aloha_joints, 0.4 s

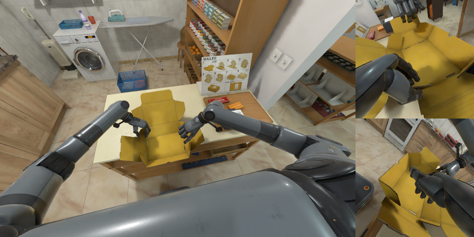R joints 14 59 -40 119 81 -59 -51, 415 -154 957, 0 0 -100, -1 100 0, 0, tips 67 95 79, 27 73 101, 6 75 107, -15 70 102. L joints 38 34 -47 71 91 -78 -58, 502 129 904, -34 5 -94, 1 100 5, 18, tips 17 -29 124, 25 -63 125, 6 -63 124, -14 -59 121. Torso joints 836. Base. Head -12 55. Camera 121 -15 1580, 56 -12 -82, -21 -98 0
[0.665, 0.591, -0.819, 1.237, 1.586, -1.364, -1.004, 0.18, 0.017, -0.029, 0.124, 0.025, -0.063, 0.125, 0.006, -0.063, 0.124, -0.014, -0.059, 0.121, 0.239, 1.035, -0.693, 2.069, 1.408, -1.025, -0.892, 0.00, 0.067, 0.095, 0.079, 0.027, 0.073, 0.101, 0.006, 0.075, 0.107, -0.015, 0.070, 0.102, 0.836, 0.000, 0.000, 0.000, -0.209, 0.959]

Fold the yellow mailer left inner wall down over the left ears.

[0.666, 0.585, -0.819, 1.235, 1.586, -1.362, -1.002, 0.08, 0.016, -0.031, 0.124, 0.025, -0.055, 0.125, 0.006, -0.057, 0.124, -0.013, -0.055, 0.121, 0.239, 1.035, -0.693, 2.069, 1.408, -1.026, -0.892, 0.00, 0.066, 0.094, 0.079, 0.027, 0.073, 0.101, 0.006, 0.075, 0.107, -0.015, 0.070, 0.101, 0.836, 0.000, 0.000, 0.000, -0.212, 0.957]
